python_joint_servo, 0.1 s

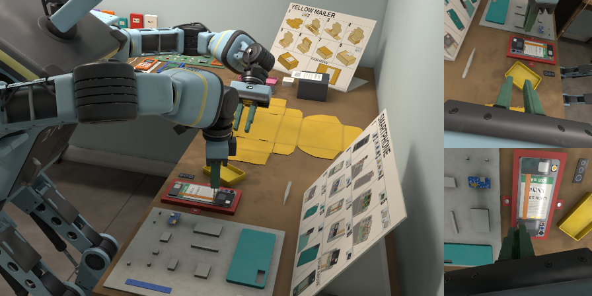R joints 142 12 -116 92 -69 70 54, 512 -32 79, 1 0 -100, -29 96 -1, 8. L joints 113 55 -80 97 -56 67 -59, 529 180 127, -4 -72 -70, -100 6 0, 20. Torso joints 347. Base. Camera 728 -940 676, -19 86 -48, 97 24 4
right.servo_j([2.478, 0.217, -2.022, 1.602, -1.211, 1.216, 0.947])
right.gripper.move(0.008)
left.servo_j([1.969, 0.964, -1.389, 1.691, -0.984, 1.170, -1.031])
left.gripper.move(0.020)
torso.move(0.347)
base.move(0.000, 0.000, 0.000)

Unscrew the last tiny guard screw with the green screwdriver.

right.servo_j([2.525, 0.197, -2.080, 1.599, -1.153, 1.174, 1.437])
right.gripper.move(0.000)
left.servo_j([1.972, 0.964, -1.388, 1.693, -0.983, 1.171, -1.029])
torso.move(0.346)
